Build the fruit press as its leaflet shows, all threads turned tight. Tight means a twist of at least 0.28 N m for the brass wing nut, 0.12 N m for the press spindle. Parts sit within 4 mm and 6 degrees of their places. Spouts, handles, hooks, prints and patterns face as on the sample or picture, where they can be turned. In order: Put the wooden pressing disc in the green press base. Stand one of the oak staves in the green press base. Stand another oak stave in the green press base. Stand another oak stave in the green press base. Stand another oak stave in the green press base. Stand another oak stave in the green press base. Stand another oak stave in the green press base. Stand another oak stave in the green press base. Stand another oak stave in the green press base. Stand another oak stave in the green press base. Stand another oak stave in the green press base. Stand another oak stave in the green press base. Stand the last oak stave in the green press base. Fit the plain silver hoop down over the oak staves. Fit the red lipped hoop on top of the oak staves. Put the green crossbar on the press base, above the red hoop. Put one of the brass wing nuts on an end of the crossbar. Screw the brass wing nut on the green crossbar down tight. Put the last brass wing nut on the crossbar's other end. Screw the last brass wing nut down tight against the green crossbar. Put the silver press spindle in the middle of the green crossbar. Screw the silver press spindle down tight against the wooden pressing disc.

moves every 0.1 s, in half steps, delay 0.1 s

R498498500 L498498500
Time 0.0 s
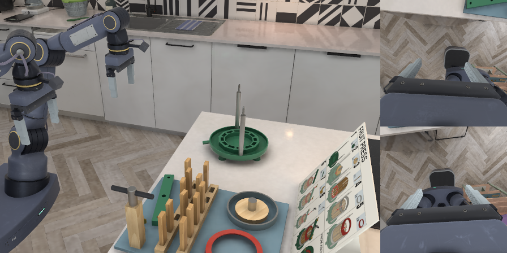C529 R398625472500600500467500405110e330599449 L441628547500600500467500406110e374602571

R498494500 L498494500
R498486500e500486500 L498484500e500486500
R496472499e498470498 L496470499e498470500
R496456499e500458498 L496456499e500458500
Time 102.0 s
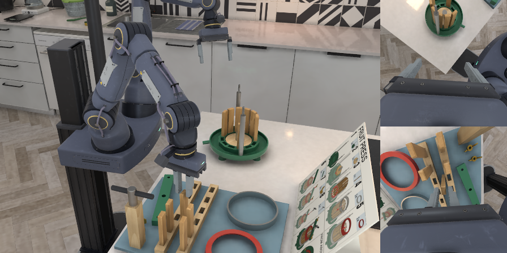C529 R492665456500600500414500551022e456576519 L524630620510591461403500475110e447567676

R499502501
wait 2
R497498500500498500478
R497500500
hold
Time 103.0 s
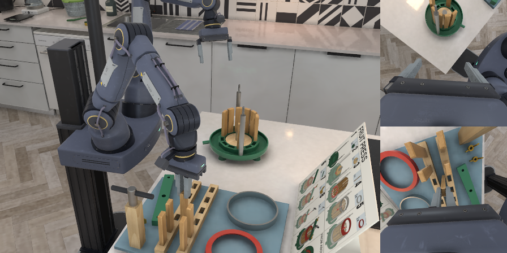C529 R492666456500600500413500550010e457576519 L524630620510591461403500475110e447567676

R499494501
R497484503
R499474501
R501466504
R508462509
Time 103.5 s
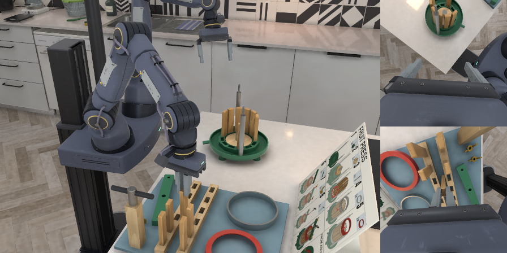C529 R492664456500600500413500550010e456575519 L524630620510591461403500475110e447567676

R529466522
R550476538
R572484556
R583486568500502500500
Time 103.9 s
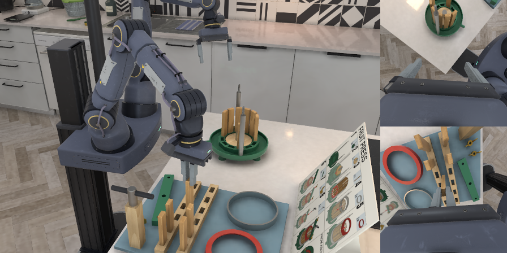C529 R497658460500600500413500550010e456574522 L523630620510591461403500475110e447567676

R584488575
R581488580
R574490584
R571490587501502499500
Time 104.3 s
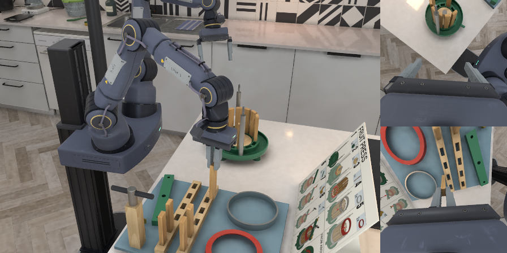C529 R515655475499600500414500551010e462576529 L524630620510591461403500475110e447567676

R568488593
R567488594e528512550
R565488595499502499500e528514550
R562490595e527516546
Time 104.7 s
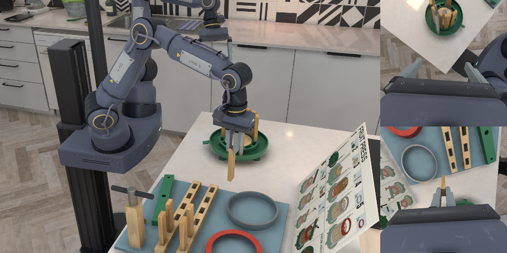C529 R529653493500600500414500552010e467577538 L524630620510591461403500475110e447567676

R561488597e527516543
R559488598
R558488597500502500500
R556490598
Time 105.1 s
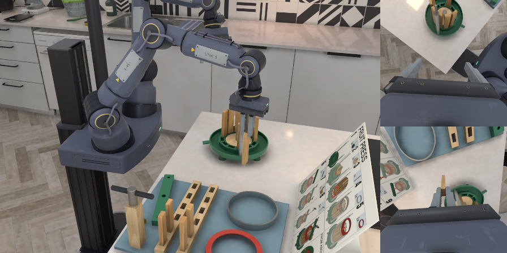C529 R543651513500600499415500552010e473580547 L524630621510591461403500475110e447567676

R556490598
R552490594501502499500
R543496592
R531502589
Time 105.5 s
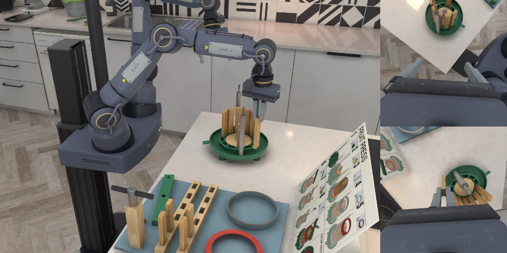C529 R555649533499600499416500554010e479587555 L524630621510591461403500475110e447567676

R508512572
R489520552
R478522532
R478516518
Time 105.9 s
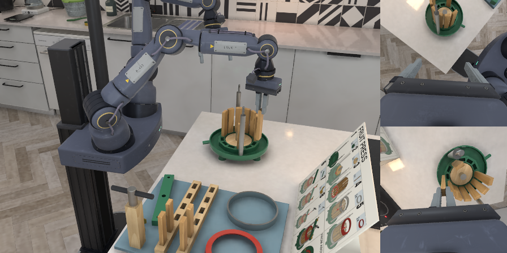C529 R558652549500600499416500554010e480589561 L524630621510591461403500475110e447567676

R486508505
hold
hold
hold
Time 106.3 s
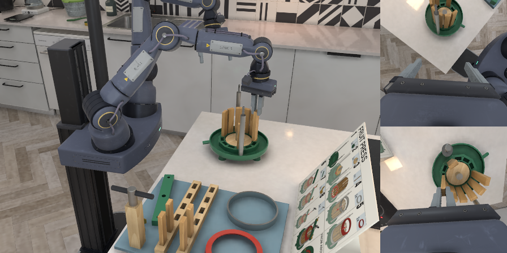C529 R555654551500600500416500554010e478587564 L524630621510591461403500475110e447567676

hold
hold
R496498496
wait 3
R499504499
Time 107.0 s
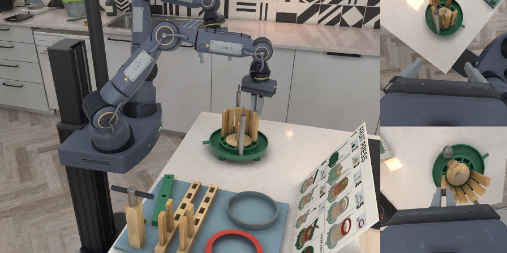C529 R555654551500600500416500554010e478587563 L524630621510591461403500475110e447567676

R499510499
R496518498
R496522498
R496524498
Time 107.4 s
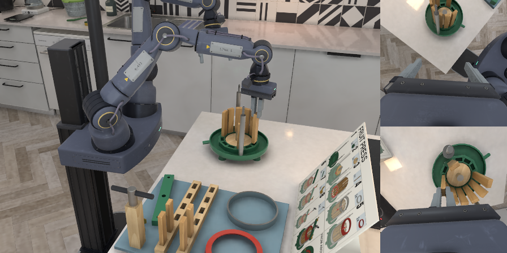C529 R555657551500600500416500554010e478587563 L524630621510591461403500475110e447567676

R499524499
R499520499
R497514500
R497508500
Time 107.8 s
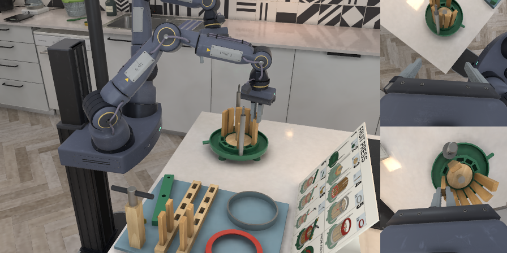C529 R555662551500600500416500554010e479588564 L524630621510591461403500475110e447567676

hold
hold
R497498500500500500512
hold
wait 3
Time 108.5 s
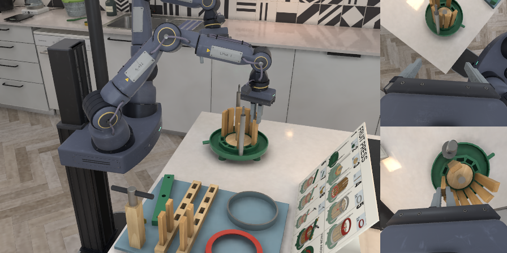C529 R555662551500600499416500554010e479588564 L524630621510591461403500475110e447567676

hold
hold
R499494499
R499488499
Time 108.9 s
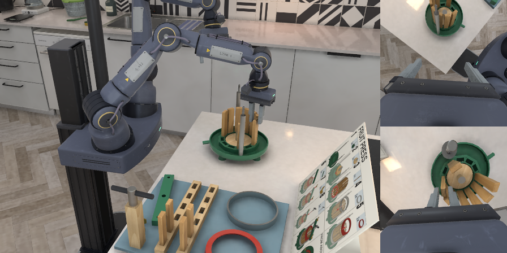C529 R555662551500600499416500554022e479588564 L524630621510591461403500475110e447567676

R497478497
R497458494
R498440489
R497436467
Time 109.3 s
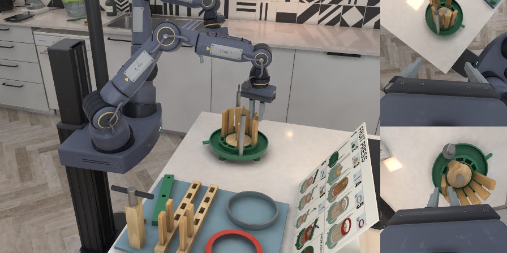C529 R555658551500600499416500554022e478588563 L524630621510591461403500475110e447567676

R496444446500498500500
R497464421500496500500e508502462
R497482401500496500500e513506455
R492498389500494500500e511508448
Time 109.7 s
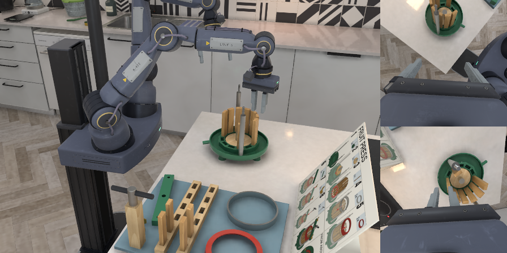C529 R555647541500600499415500553022e478586558 L524630621510591461403500475110e447567676

R485504391500494500500e507504446
R472506392500494500500e499498449
R462504393500494500500e490490452
R452506397500494500500e484486454
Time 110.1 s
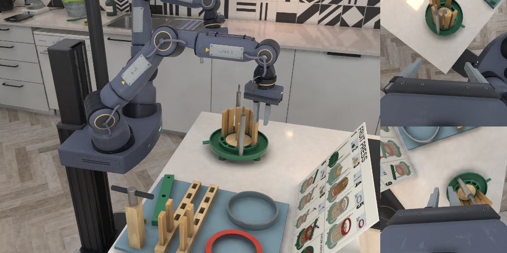C529 R553647519500600500413500549022e479587547 L524630621510591461403500475110e447568676

R445506401500494500500e481486457
R441506405500494500500
R438504405500494500500
R435504410500494500500
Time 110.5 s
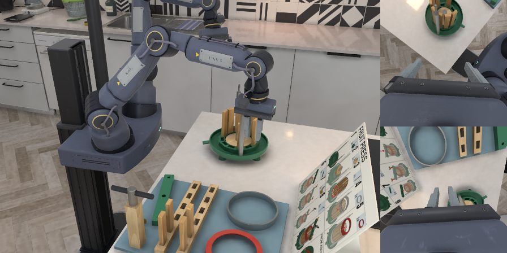C529 R542649498500600500411500545022e475583538 L524630621510591461403500475110e447568676

R432506410500494500500
R428506412500494500500
R429506416499494499500
R426504416499494499500
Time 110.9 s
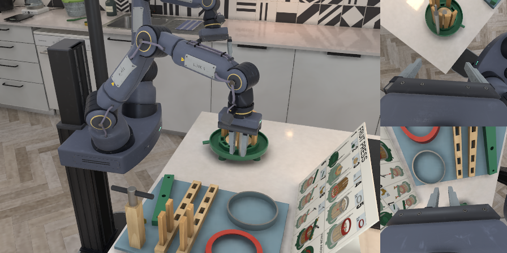C529 R529650479500600500409500541022e469581529 L524630620510591461403500475110e447568676

R426504419500494500500
R423506416500494500500
R425506417499494501500
R423506418499494501500
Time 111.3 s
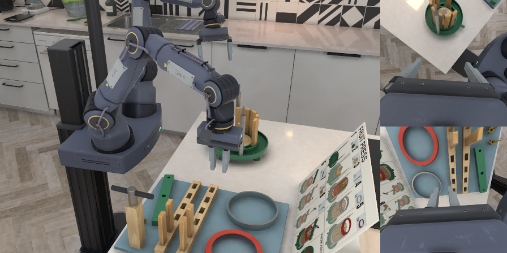C529 R514651462500600500407500537022e463580521 L524630620510591461403500475110e447568676

R427506423
R436514432500498500500
R452520446
R473524471e508512485
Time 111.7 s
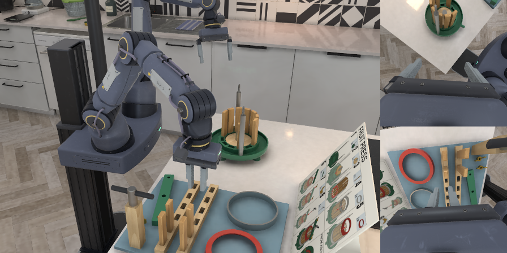C529 R499653446500600500406500535022e460581512 L524630620510591461403500475110e447568676

R486522488
R496514498
hold
hold
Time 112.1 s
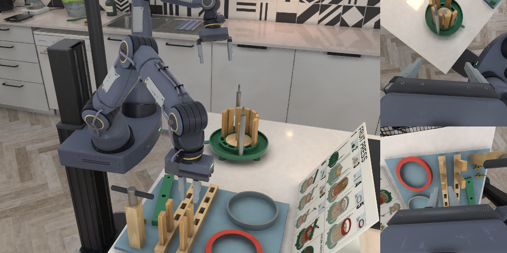C529 R496658441500600500406500534022e461583510 L524630620510591461403500475110e447567676

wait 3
R498498504
hold
R498498504
hold
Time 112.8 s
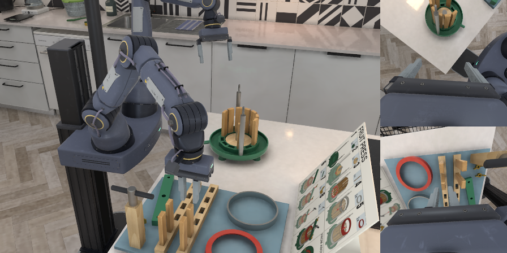C529 R496658442500600500406500534022e461583510 L524630620510591461403500475110e447567676

hold
R499504501
R499514501
R499528501
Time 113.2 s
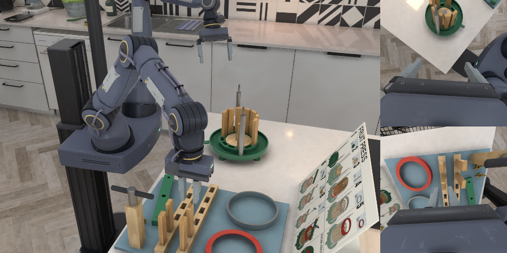C529 R496659442500600500406500535022e461583510 L524630620510591461403500475110e447567676

R499534501
R499530501
R499520501
R499510501
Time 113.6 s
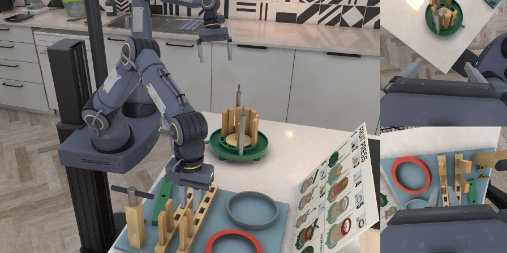C529 R496665442500600500406500534022e462584509 L524630620510591461403500475110e447567676

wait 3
R499498501500500500478
R499500501
hold
hold
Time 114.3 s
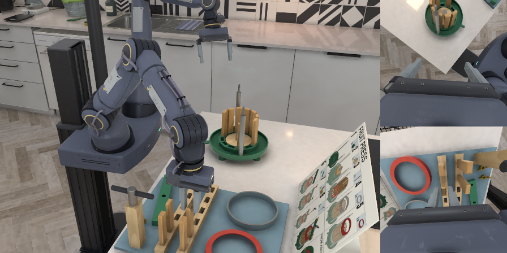C529 R496666442500600500406500534019e463585509 L524630620510591461403500475110e447567676

hold
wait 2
R497494500
R497484500
R497474503
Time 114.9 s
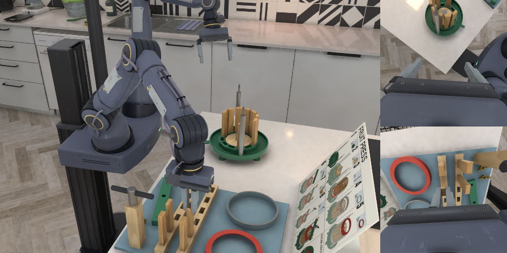C529 R496666442500600500406500534010e463585509 L524630620510591461403500475110e447567676

R500466508
R502462514
R509466538
R515474566500498500500
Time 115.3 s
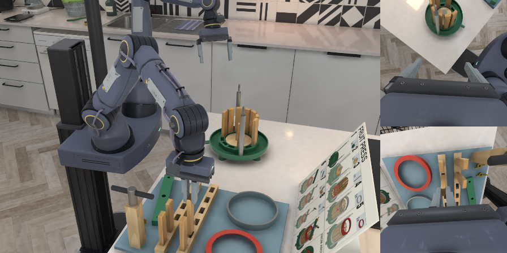C529 R497659443500600500406500534010e461583510 L524630620510591461403500475110e447567676

R523482591500494500500
R528486606500492500500
R531488614500492500500
R528488614500490500500
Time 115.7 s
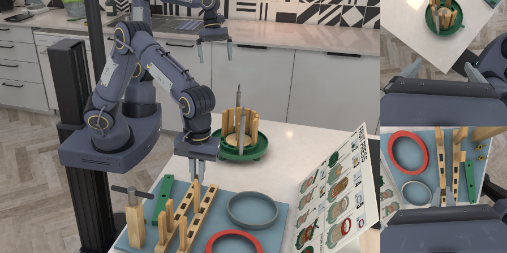C529 R502656462500600500405500531010e456575520 L524630620510591461403500475110e447567676

R528488614500490500500
R528488611503490500500e480480546
R531488611503490500500
R531488614500490500500
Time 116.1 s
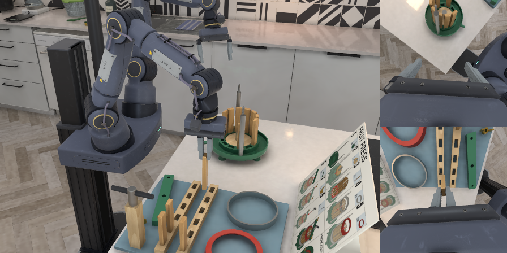C529 R508654485500600500403500524010e450570530 L524630620510591461403500475110e447567676

R531488614500490500500
R529488613500490500500
R528488611500490500500
R528488611501490499500
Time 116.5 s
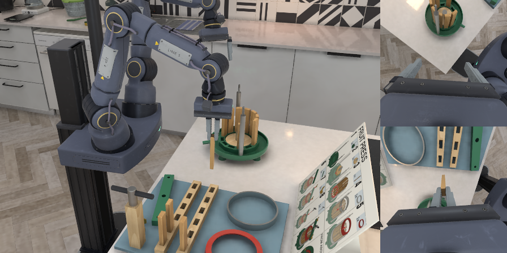C529 R515652509500600499401500517010e448567539 L524630620510591461403500475110e447567676

R529488613501488499500
R529490613500488500500
R528490611500490500500
R527492607501492501500
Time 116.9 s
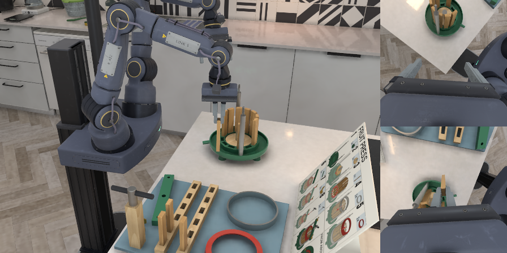C529 R521650532500600499400500509010e448567547 L524630621510591461403500475110e447567675

R523498597503494500500e517510547
R520506588501494499500
R512514577
R507518562
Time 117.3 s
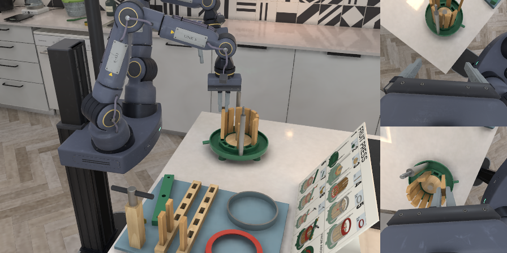C529 R526650551500600500400500504010e451568556 L524630621510591461403500475110e447567676

R503520544
R501516527
R498508513
R497502503
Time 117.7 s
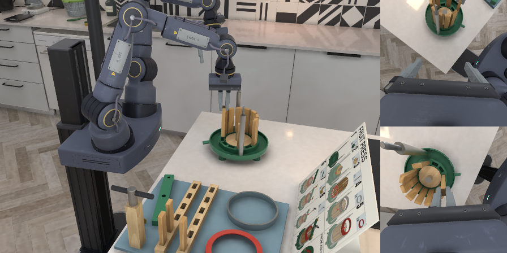C529 R527654560500600500400500504010e452570561 L524630621510591461403500475110e447567676

hold
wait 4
R497498497
hold
R497500497
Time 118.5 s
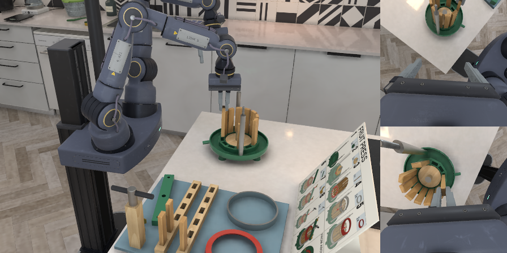C529 R527654560500600500400500504010e452570561 L524630621510591461403500475110e447567676

hold
hold
R496504498
R496510498
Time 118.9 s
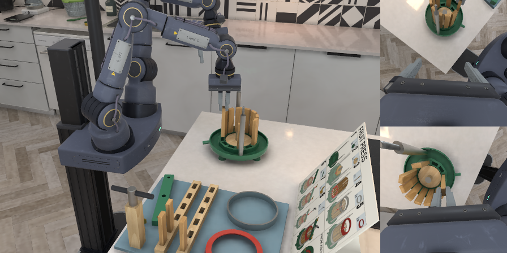C529 R527654560500600500400500504010e452570561 L524630621510591461403500475110e447567676

R496518498
R496522498
R497526500
R497524500
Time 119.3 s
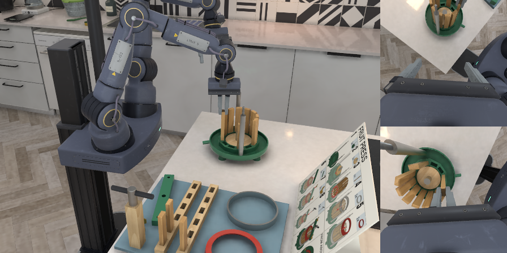C529 R526658560500600500400500504010e453570561 L524630621510591461403500475110e447567676

R497520500
R497514500
hold
R497502497
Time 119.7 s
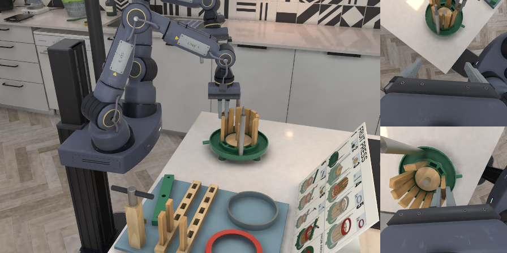C529 R526662560500600500400500504010e455571562 L524630621510591461403500475110e447567676

hold
hold
R499500499500500500512
hold
hold
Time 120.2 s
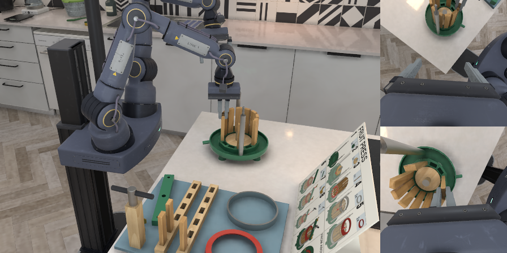C529 R526662560500600500400500504010e455571562 L524630621510591461403500475110e447567675

hold
hold
hold
R497496500
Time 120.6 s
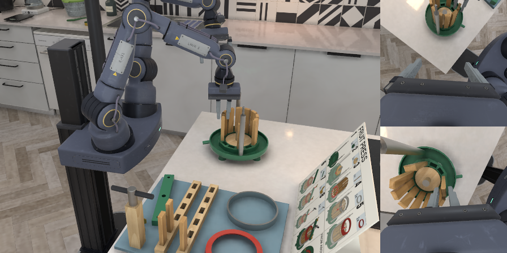C529 R527662560500600500400500504022e455571562 L524630621510591461403500475110e447567676

R497494500
R497488500
R497482497
R495472491
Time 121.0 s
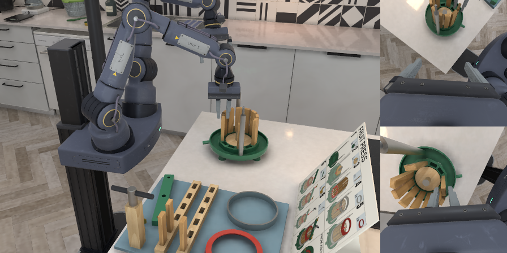C529 R526661560500600500400500504022e455571562 L524630621510591461403500475110e447567676

R491466481
R481470460
R472478435499502501500
R464490413497504500500
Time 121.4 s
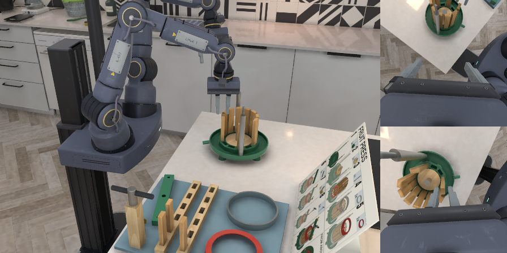C529 R525655556500600500400500504022e451569559 L524630621510591461403500475110e447567676

R461496400497508500500
R457498393496508501500
R455498394496510501500
R455498394494510500500
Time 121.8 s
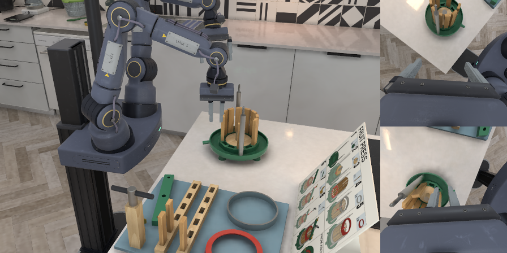C529 R518654537500600498400500509022e446566550 L524630621510591461403500475110e447567676

R458496397494510500500
R458496394496510501500
R458498394496510501500e490500471
R458498397496510501500
